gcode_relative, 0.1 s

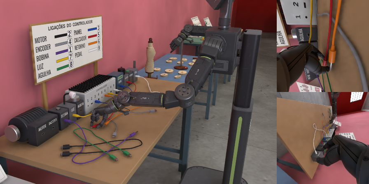R 450 -368 224, 58 5 -81, -9 100 0, 14, tips 12 21 104, 13 58 105, 6 36 62, -8 34 55, -18 33 50. L 542 591 10, 16 69 -70, -98 21 -1, 18, tips 12 -18 104, 13 -60 106, 6 -37 62, -8 -34 55, -18 -33 50. Base. Camera -164 1731 652, 36 -87 -33, -92 -39 2

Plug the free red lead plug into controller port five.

T1 G91 G1 X0.0 Y0.0 Z0.0 A0.0 B0.0 C0.0 S14.2
T2 G91 G1 X0.0 Y0.0 Z0.0 A0.0 B0.0 C0.0 S9.8
